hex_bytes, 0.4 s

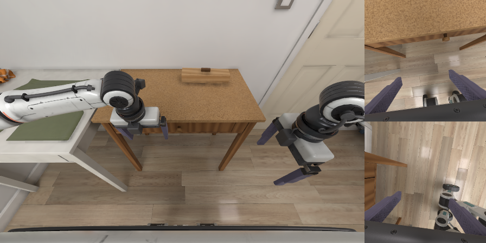R 295 416 178, -1 100 0, 0 0 -100, 128. L -131 420 278, 1 98 20, 100 -1 1, 126. Base. Head 0 50. Camera 1299, 0 77 64, 100 0 0

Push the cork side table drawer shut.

8008008008008008000007F07E87F6800800800034800800800800800
